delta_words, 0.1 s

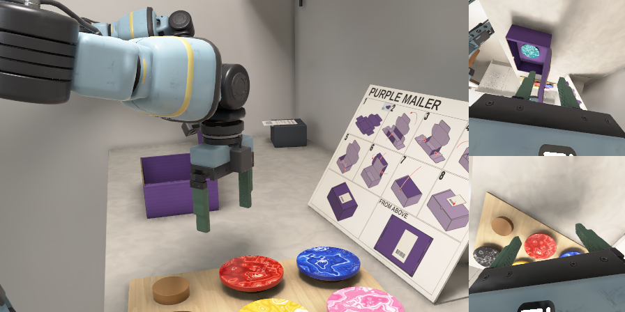R -26 294 731, -1 100 0, 57 0 82, 109. L -128 153 1322, 13 79 -60, 98 0 21, 45. Base. Camera 397, -1 26 96, 100 4 0

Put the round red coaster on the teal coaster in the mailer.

R right 25 down 7 near 43 tipaway 0 L right 0
